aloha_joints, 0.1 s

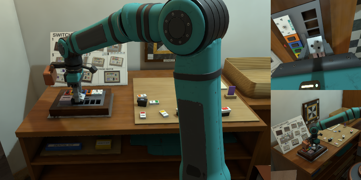R joints -52 5 106 0 69 -46, 445 500 849, 0 0 -100, -99 -14 0, 44. Camera -379 145 1318, 88 11 -46, 12 -99 -1
[-0.916, 0.092, 1.843, -0.002, 1.207, -0.799, 0.40]

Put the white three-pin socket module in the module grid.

[-0.916, 0.097, 1.859, -0.002, 1.184, -0.799, 0.31]
